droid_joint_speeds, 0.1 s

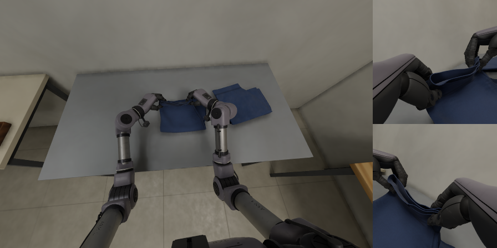R joints 17 -9 105 36 -65 -21, 605 -76 115, 33 52 -79, 78 32 54, 1, tips 14 38 126, 21 55 127, 5 55 128, -11 48 122, -28 48 110. L joints 20 5 83 -118 53 141, 611 64 114, 29 -57 -77, -76 36 -55, 0, tips 17 -44 122, 22 -60 126, 5 -58 126, -11 -52 122, -29 -52 110. Torso joints 399. Base. Head -8 66. Camera 219 -8 689, 40 -6 -91, -14 -99 0

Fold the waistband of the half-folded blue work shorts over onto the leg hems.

[0.24, 0.09, -0.49, 0.15, 0.17, -0.08, 1.00, 0.000, 0.000, 0.000, 0.000, 0.000, 0.000, 0.000, 0.000, 0.000, 0.000, 0.000, 0.000, 0.000, 0.000, 0.000, 0.23, -0.01, -0.47, 0.01, -0.09, -0.18, 1.00, 0.000, 0.000, 0.000, 0.000, 0.000, 0.000, 0.000, 0.000, 0.000, 0.000, 0.000, 0.000, 0.000, 0.000, 0.000, 0.000, 0.000, 0.000, 0.00, 0.00, 0.00]
